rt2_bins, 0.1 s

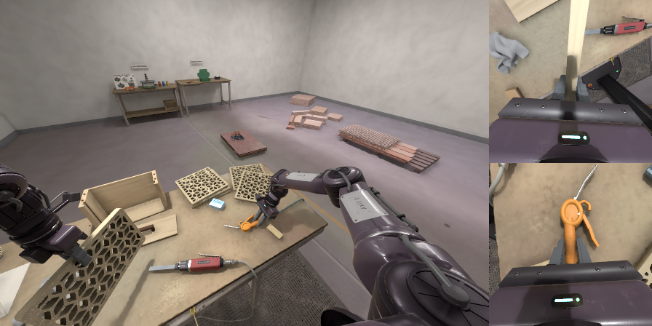R 543 -342 22, 2 50 -87, 100 -3 0, 23. L 522 236 275, -6 -9 -99, -56 -82 11, 18. Base. Camera 135 -43 730, 72 -39 -57, -48 -88 0

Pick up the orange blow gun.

0 126 129 128 127 128 132 158 128 128 128 128 128 128 255 128 128 128
